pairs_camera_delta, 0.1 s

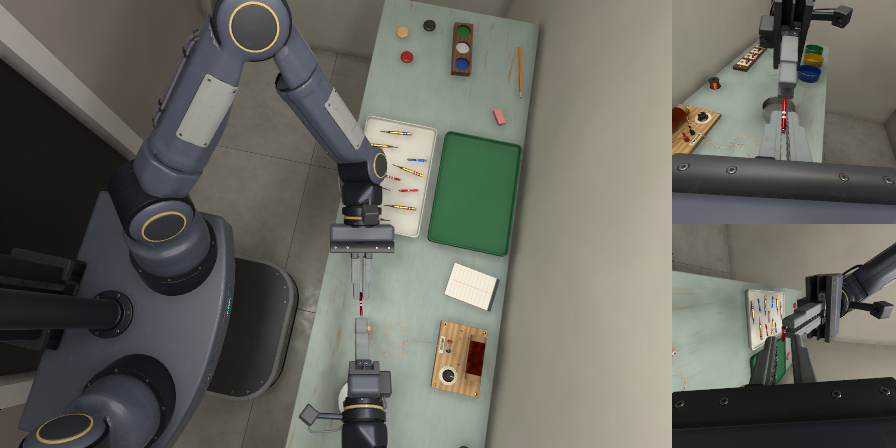R 43 180 767, 0 -84 54, 0 -54 -84, 14. L 45 121 790, 0 100 8, -100 0 -1, 5. Camera 982, 0 -22 -98

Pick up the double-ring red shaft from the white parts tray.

R: position x=+0 y=-5 z=+3 | L: position x=+0 y=+0 z=+0 grip=-5
